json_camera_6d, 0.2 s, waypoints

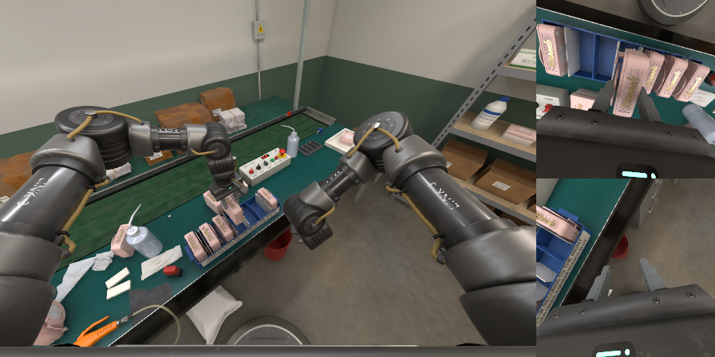R 138 181 675, 8 20 98, 99 11 -11, 50. L -144 93 694, 0 69 72, -77 46 -44, 41. Base. Head 0 46. Camera 747, 0 -70 -72
{"right": {"position": [0.138, 0.181, 0.675], "rotation": [0.132, -0.973, 0.189, 0.988, 0.113, -0.109], "gripper": 0.050}, "left": {"position": [-0.144, 0.093, 0.694], "rotation": [0.641, 0.550, -0.535, -0.767, 0.464, -0.443], "gripper": 0.041}, "base": [0.000, 0.000, 0.000], "head": [-0.001, 0.800]}

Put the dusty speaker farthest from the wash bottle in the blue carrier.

{"right": {"position": [0.138, 0.181, 0.675], "rotation": [0.132, -0.973, 0.189, 0.988, 0.113, -0.109], "gripper": 0.050}, "left": {"position": [-0.143, 0.110, 0.710], "rotation": [0.641, 0.551, -0.535, -0.768, 0.463, -0.443], "gripper": 0.035}, "base": [0.000, 0.000, 0.000], "head": [-0.001, 0.800]}
